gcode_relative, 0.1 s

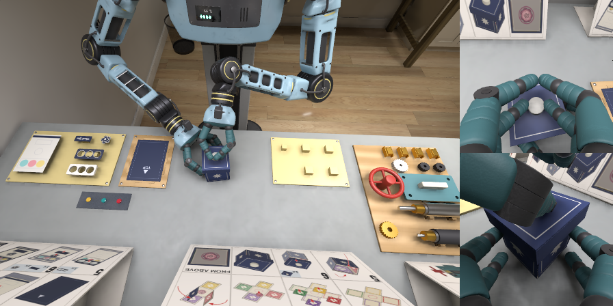R 422 -26 836, 56 73 -38, 79 -61 0, 74, tips 18 -46 131, 19 45 131, -19 45 131, -19 -45 131. L 443 -7 909, 79 -9 -61, -7 -100 6, 0, tips 18 10 129, 19 -6 128, -19 -17 130, -19 16 130. Base. Camera 744 50 1445, -50 -3 -87, -6 100 0

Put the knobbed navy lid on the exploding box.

T1 G91 G1 X0.0 Y0.0 Z0.0 A0.0 B0.0 C0.0 S74.0
